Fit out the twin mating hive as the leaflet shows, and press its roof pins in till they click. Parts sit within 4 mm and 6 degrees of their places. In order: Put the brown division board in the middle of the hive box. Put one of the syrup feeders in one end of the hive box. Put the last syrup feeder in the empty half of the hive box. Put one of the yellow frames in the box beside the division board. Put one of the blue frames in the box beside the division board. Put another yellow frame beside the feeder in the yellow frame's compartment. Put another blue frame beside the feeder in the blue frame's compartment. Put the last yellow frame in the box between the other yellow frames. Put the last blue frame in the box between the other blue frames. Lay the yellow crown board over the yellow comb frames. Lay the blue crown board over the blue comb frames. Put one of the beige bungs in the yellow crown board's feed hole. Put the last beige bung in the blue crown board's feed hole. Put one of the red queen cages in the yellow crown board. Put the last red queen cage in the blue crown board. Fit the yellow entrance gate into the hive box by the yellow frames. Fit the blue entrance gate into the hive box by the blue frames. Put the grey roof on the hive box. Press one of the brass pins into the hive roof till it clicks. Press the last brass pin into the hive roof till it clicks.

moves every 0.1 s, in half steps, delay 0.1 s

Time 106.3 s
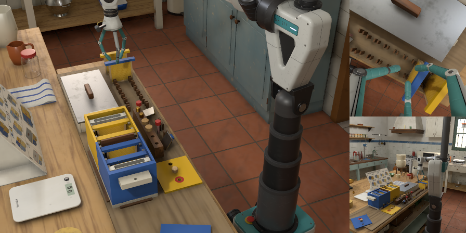C535 R429762747501600498465503594038t500474699i522513699m478513699e517672754

R484512641
R490506608
R493504573
R498500537
hold
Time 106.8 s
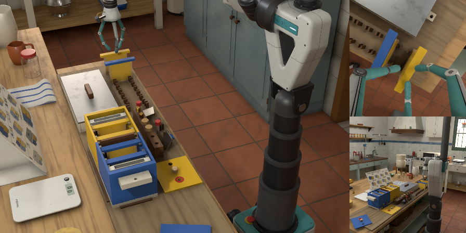C535 R425765772501600498465502594038t500474699i522513699m478513699e512677750

hold
hold
R505496496501500502500
hold
R503504498
